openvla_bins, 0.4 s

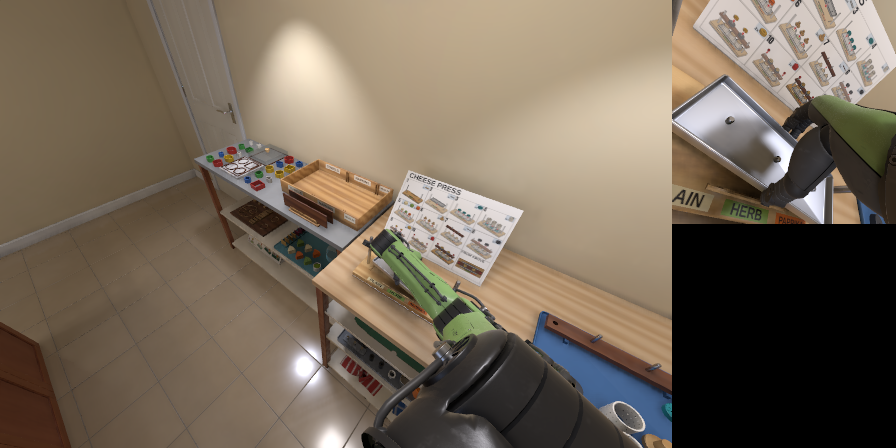R 241 172 866, 16 85 51, 76 -43 48, 78, tips 15 1 125, 24 93 126, 7 93 125, -10 43 55. Base. Head -38 41. Camera 1644, 0 -75 -66

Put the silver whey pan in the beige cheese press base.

128 136 135 126 113 113 167 128 128 128 128 128 128 128 128 128 128 128 128 128 128 128 128 128
